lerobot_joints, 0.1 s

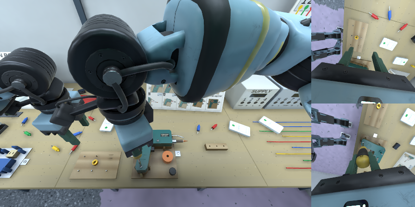R joints 135 6 -83 110 -71 91 -12, 328 51 235, 0 1 -100, 88 47 1, 31. L joints 125 57 -86 128 -80 95 -19, 397 236 177, -1 0 -100, 100 0 -1, 57. Torso joints 392. Base. Head 0 45. Camera 200 0 498, 71 0 -71, 0 -100 0
{"right_j1.pos": 135.0, "right_j2.pos": 5.6, "right_j3.pos": -83.4, "right_j4.pos": 110.1, "right_j5.pos": -71.5, "right_j6.pos": 90.9, "right_j7.pos": -12.5, "right_grip.pos": 28, "left_j1.pos": 125.3, "left_j2.pos": 57.1, "left_j3.pos": -86.3, "left_j4.pos": 127.5, "left_j5.pos": -80.5, "left_j6.pos": 95.5, "left_j7.pos": -19.0, "left_grip.pos": 51, "t1.pos": 392.2, "forward.pos": 0.0, "left.pos": 0.0, "turn_left.pos": 0.0, "pan.pos": -0.1, "tilt.pos": 45.0}

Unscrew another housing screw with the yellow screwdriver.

{"right_j1.pos": 131.7, "right_j2.pos": 4.9, "right_j3.pos": -81.0, "right_j4.pos": 109.7, "right_j5.pos": -73.1, "right_j6.pos": 94.4, "right_j7.pos": -40.1, "right_grip.pos": 0, "left_j1.pos": 125.3, "left_j2.pos": 57.1, "left_j3.pos": -86.3, "left_j4.pos": 127.5, "left_j5.pos": -80.5, "left_j6.pos": 95.5, "left_j7.pos": -19.0, "left_grip.pos": 51, "t1.pos": 392.3, "forward.pos": -0.2, "left.pos": 0.2, "turn_left.pos": 0.0, "pan.pos": -0.1, "tilt.pos": 44.9}
